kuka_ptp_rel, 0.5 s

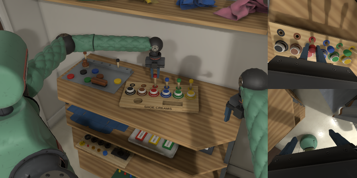R joints 70 48 -52 107 -97 115 -127, 752 -289 1080, 0 0 -100, 0 -100 0, 110. L joints 82 52 -86 90 85 -87 85, 855 367 909, 0 0 -100, 73 -68 0, 24. Torso joints 643. Camera 101 -636 1773, 41 68 -61, 84 -54 -5

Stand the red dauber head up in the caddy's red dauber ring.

L: PTP_REL {A1 -0.78, A2 -0.02, A3 -0.07, A4 -0.13, A5 -0.48, A6 0.70, A7 -0.08}
L: GRIP(19.7)
